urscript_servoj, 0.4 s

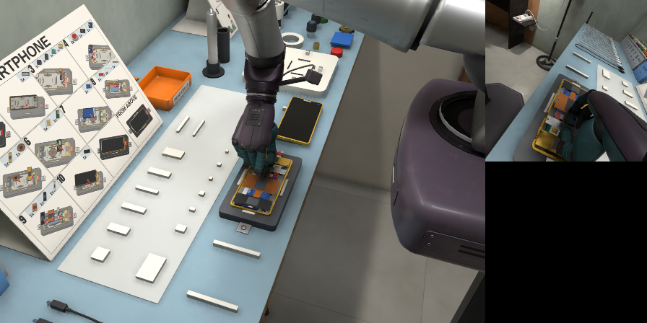R joints 4 79 -40 92 -108 -79 14, 379 -134 17, -19 1 -98, 4 100 0, 3, tips 17 34 106, 18 58 108, 7 45 64, -10 42 58, -22 41 52. Torso joints 855. Camera 189 556 674, 25 -71 -66, -94 -34 1
servoj([0.0649, 1.3853, -0.7028, 1.6019, -1.8845, -1.3864, 0.2393])
rq_move(248)
set_thumb([0.017, 0.034, 0.106])
set_index([0.018, 0.058, 0.108])
set_middle([0.007, 0.045, 0.064])
set_ring([-0.010, 0.042, 0.058])
set_little([-0.022, 0.041, 0.052])
set_torso([0.855])

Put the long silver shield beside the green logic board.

rq_move(235)
set_thumb([0.017, 0.031, 0.106])
set_index([0.017, 0.062, 0.108])
set_ring([-0.010, 0.042, 0.057])
set_little([-0.021, 0.041, 0.052])
